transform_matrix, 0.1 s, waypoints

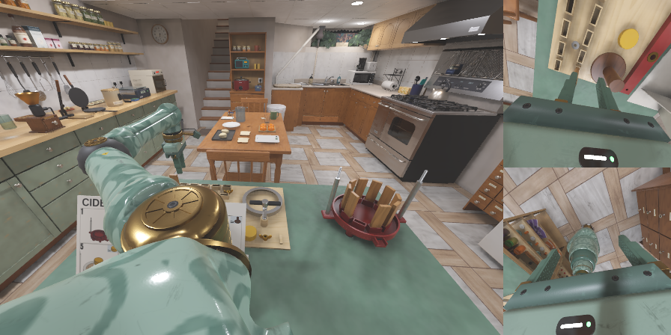R 297 -395 270, 0 1 -100, -57 -82 -1, 110. L 16 775 174, 1 -1 -100, -25 -97 1, 36. Base. Head 72 31. Camera 91 86 555, 27 81 -51, 95 -31 0
right matrix: 0.822 -0.570 -0.003 0.297 -0.569 -0.822 0.014 -0.395 -0.011 -0.010 -1.000 0.270; gripper: 0.110
left matrix: 0.968 -0.250 0.010 0.016 -0.250 -0.968 -0.012 0.775 0.012 0.009 -1.000 0.174; gripper: 0.036
base: 0.000 0.000 0.000
head: 1.251 0.540

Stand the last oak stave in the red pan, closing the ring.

right matrix: 0.822 -0.570 -0.003 0.298 -0.569 -0.822 0.013 -0.395 -0.010 -0.009 -1.000 0.270
left matrix: 0.925 -0.379 -0.003 -0.022 -0.379 -0.925 -0.001 0.811 -0.003 0.002 -1.000 0.171
head: 1.254 0.539
